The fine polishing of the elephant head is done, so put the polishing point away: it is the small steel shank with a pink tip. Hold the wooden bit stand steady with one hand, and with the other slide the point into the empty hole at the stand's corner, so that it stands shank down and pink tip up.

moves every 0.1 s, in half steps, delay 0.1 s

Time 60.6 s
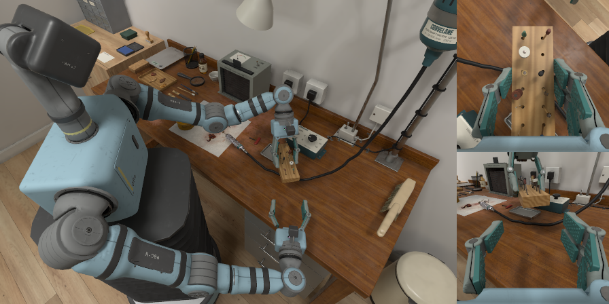C549 R538686345514508599599500486085e472665290 L541678393510585448402501482057e478650417

R496498470 L494480562499464502500
R496498482 L493478564500464500500
L493478564500464500500
L492478562500464500500
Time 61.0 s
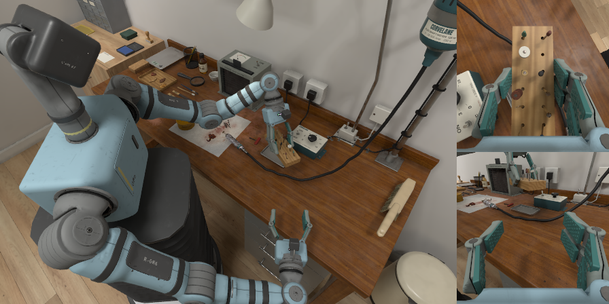C549 R537686339514507599599500486085e472665287 L540673407524584452410501456057e473653427

L492480562499464502500
R500500500 L491480564499462502500
L494480562500464500500
L495488565502464501500
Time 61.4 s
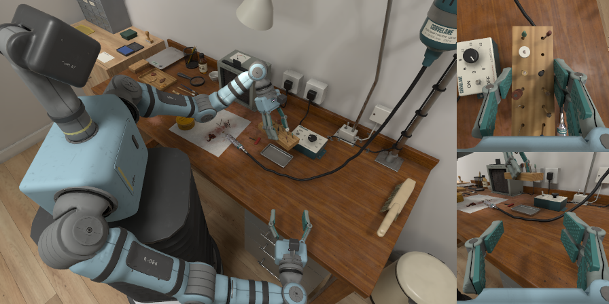C549 R537686339514507599599500486085e472665287 L538669420536584460426500432057e467653436

L498500570502466501500
L501516575500468500500
L504532580500470500500
L507544583502472499500
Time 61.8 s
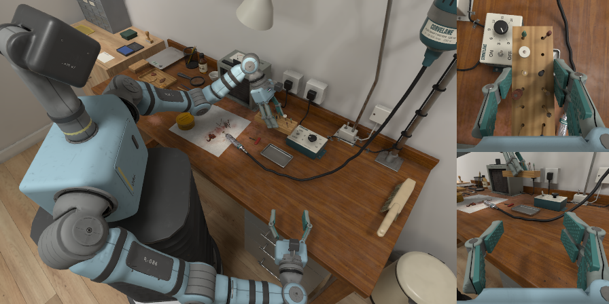C549 R537686339514507599599500486085e472665287 L538671436544585470445499416057e461653444

L508554587502470499500
L510558587502470499500
L509558589502470501500
L510556586502472501500
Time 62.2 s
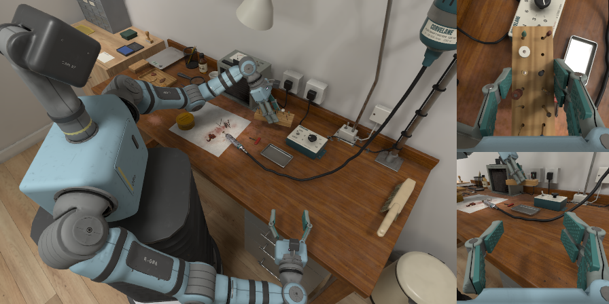C549 R537686339514507599599500486085e472665287 L541683455550584480464499407057e458652448

L510556577504476499500
L512554563504482499500
L516552550504486499500
L514546533
